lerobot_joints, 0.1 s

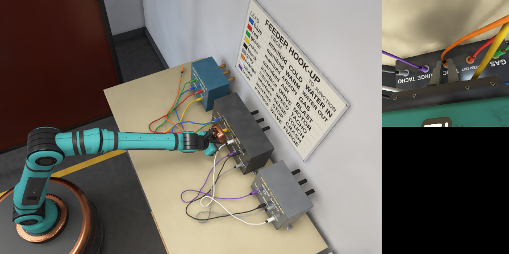R joints 25 22 90 26 21 -32, 948 -373 60, 74 -17 -65, 23 97 0, 12. Camera 374 -826 1352, 34 40 -85, 79 -62 3
{"j1.pos": 24.9, "j2.pos": 22.2, "j3.pos": 89.8, "j4.pos": 26.2, "j5.pos": 20.8, "j6.pos": -32.3, "grip.pos": 11}

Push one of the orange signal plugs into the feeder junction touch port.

{"j1.pos": 24.8, "j2.pos": 22.9, "j3.pos": 88.7, "j4.pos": 25.1, "j5.pos": 21.4, "j6.pos": -31.2, "grip.pos": 0}
